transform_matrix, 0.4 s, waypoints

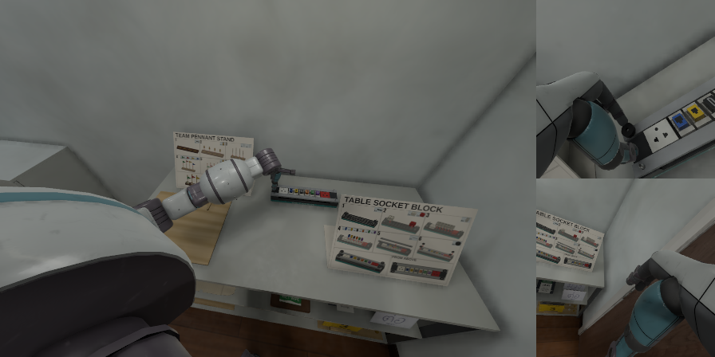R 151 -499 588, 0 0 -100, 100 0 0, 119, tips 21 -14 152, 30 130 154, 6 130 154. L 670 376 75, -3 -1 -100, -90 -44 3, 19, tips 21 -32 153, 22 -87 155, 9 -55 93. Base. Head 34 44. Camera 125 46 731, 59 40 -70, 56 -83 0
right matrix: 0.000 1.000 -0.002 0.151 1.000 0.000 -0.002 -0.499 -0.002 -0.002 -1.000 0.588; gripper: 0.119; thumb: 0.021 -0.014 0.152; index: 0.030 0.130 0.154; middle: 0.006 0.130 0.154
left matrix: 0.438 -0.898 -0.028 0.670 -0.899 -0.438 -0.006 0.376 -0.007 0.028 -1.000 0.075; gripper: 0.019; thumb: 0.021 -0.032 0.153; index: 0.022 -0.087 0.155; middle: 0.009 -0.055 0.093
base: 0.000 0.000 0.000
head: 0.598 0.772

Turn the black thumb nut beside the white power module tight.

right matrix: 0.001 1.000 0.000 0.151 1.000 -0.001 0.000 -0.498 0.000 0.000 -1.000 0.588; middle: 0.006 0.130 0.155
left matrix: 0.433 -0.901 -0.026 0.649 -0.901 -0.433 -0.005 0.349 -0.007 0.025 -1.000 0.075; gripper: 0.017; index: 0.023 -0.081 0.154; middle: 0.009 -0.055 0.092
head: 0.585 0.772
